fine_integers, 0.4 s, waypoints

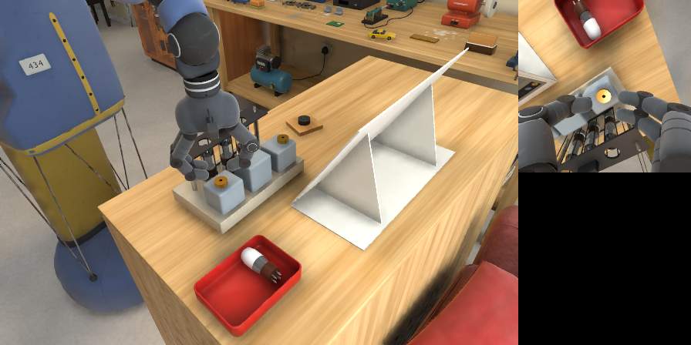R 806 -69 138, 0 0 -100, -70 -71 0, 36, tips 0 -30 158, 15 29 160, -15 29 160. Camera 1226 -464 593, -48 60 -63, 81 58 -7
80604,-6906,13757,29048,-11951,-10,3628,0,-3005,15820,1517,2874,15981,-1517,2873,15997

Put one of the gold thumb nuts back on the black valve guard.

80811,-6919,10284,29046,-11959,-2,3636,0,-3038,15868,1517,2883,15972,-1517,2882,15988
